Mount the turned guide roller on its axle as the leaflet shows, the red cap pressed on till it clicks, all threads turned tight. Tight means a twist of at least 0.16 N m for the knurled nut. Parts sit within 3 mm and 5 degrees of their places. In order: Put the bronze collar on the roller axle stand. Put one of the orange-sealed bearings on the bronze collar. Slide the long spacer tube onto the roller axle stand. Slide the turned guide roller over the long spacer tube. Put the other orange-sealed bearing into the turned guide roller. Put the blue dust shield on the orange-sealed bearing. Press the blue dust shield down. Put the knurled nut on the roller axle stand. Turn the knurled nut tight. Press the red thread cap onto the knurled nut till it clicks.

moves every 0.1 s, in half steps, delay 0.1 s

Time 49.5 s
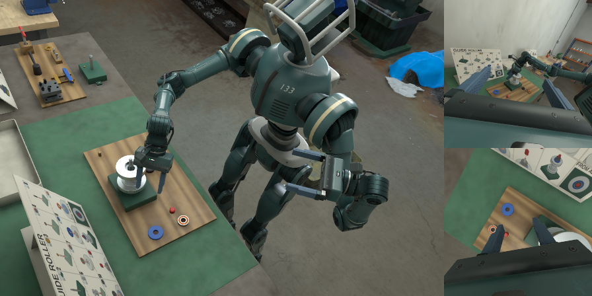C546 R482735415494591459401500515058e486703511 L571666399404507526525494597110e642731409

R578568496498482501500
R578570500497482499500
R572564501497484499500
R563558502498488501500
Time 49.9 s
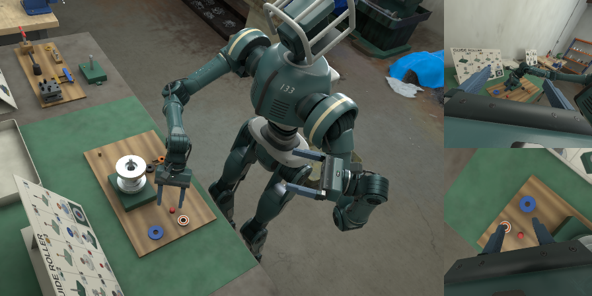C546 R500750414499590457400500501058e491711512 L571666399404507526525494597110e642731409

R547542502498490501500
R529524502
R513512502499498498500
hold
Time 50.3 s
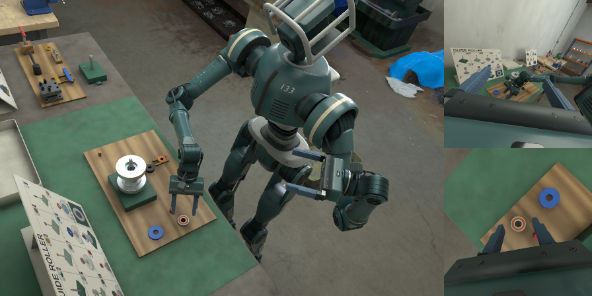C546 R509758414502590456400499495058e493715512 L571666399404507526525494597110e642731409

hold
hold
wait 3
R500508496
R501520493
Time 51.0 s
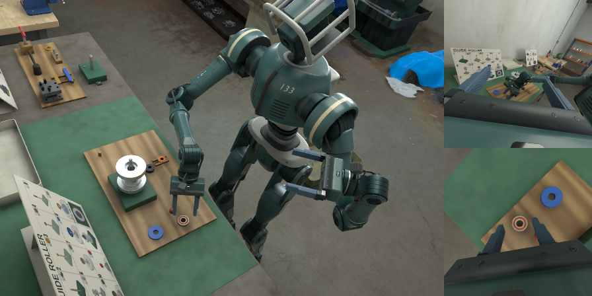C546 R508758414502590456400500495058e493715512 L571666399404507526525494597110e642731409

R500530491
R500534491
R499530494
R500522496
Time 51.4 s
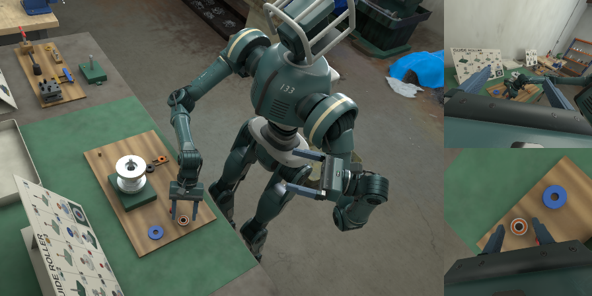C546 R508765413502590456400500495058e495717511 L571666399404507526525494597110e642731409

R500512500
R500504500
hold
R500500500498500501460
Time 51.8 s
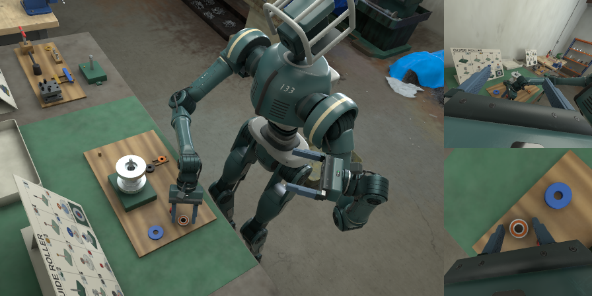C546 R508767412502590456400500495058e496718511 L571666399404507526525494597110e642731409

R500500500498500501460
R500500500500500500460
R500500500500500500460
R500500500500500500490
